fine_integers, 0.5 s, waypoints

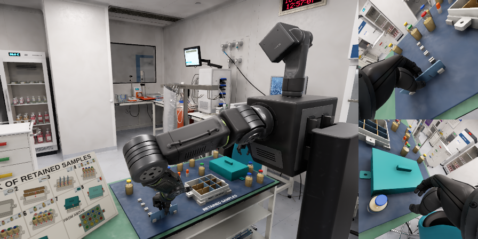R 496 -332 1013, 0 0 -100, 71 70 1, 29, tips 13 18 104, 20 60 106, 5 60 105, -8 34 56, -18 33 50. L 356 331 938, 0 0 -100, -100 -1 0, 11, tips 13 -28 105, 20 -51 106, 5 -52 105, -8 -34 55, -18 -33 50. Base. Camera -328 695 1515, 82 -53 -22, -54 -84 1
49562,-33200,101321,12065,28996,80,2908,1273,1839,10413,1975,5985,10557,518,6029,10531,-841,3371,5597,-1791,3331,5019,35603,33061,93788,-22268,22150,-1,1127,1286,-2763,10484,1957,-5146,10556,525,-5154,10507,-812,-3420,5492,-1792,-3260,4990,0,0,0

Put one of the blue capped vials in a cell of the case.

49537,-33225,101325,12066,28997,85,2973,1283,1774,10456,1973,6000,10560,516,6043,10535,-861,3326,5653,-1707,3242,5041,35579,33050,92966,-22162,22222,-12,0,1286,-3679,10487,1963,-4230,10518,526,-4306,10514,-815,-3422,5497,-1770,-3261,4899,-2,5,2
